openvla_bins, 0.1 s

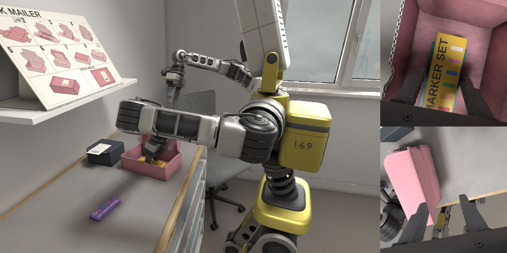R -80 -116 1056, -16 99 6, 40 1 92, 49. L -165 149 972, -32 82 48, 43 -33 84, 58. Base. Camera 543, 1 -93 -37

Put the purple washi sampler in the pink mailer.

128 128 128 128 128 128 114 128 119 124 128 128 128 135 128 128 128
